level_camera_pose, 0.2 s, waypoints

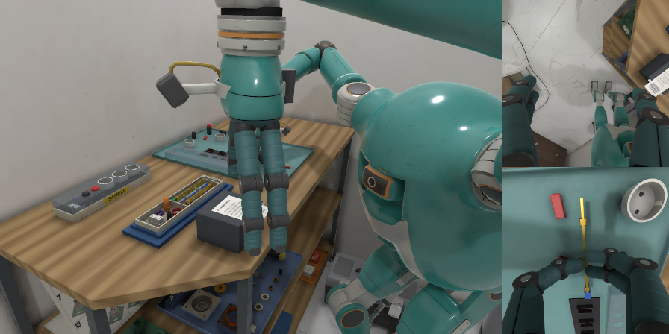R 59 430 986, 0 100 0, -46 0 -89, 0, tips 0 -9 130, 12 7 131, -12 7 131. L 1 174 300, 0 100 0, -23 0 97, 126, tips 0 75 145, 12 -74 147, -12 -74 147. Base. Camera 462, 1 42 91, 100 -3 0
R515608496500600500454500411000t500500500i500500500m500500500 L500543325500600500477500597126t500500500i500500500m500500500 B500500500

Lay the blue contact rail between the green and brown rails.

R511600493500600500455500411000t500505497i500496499m500496498
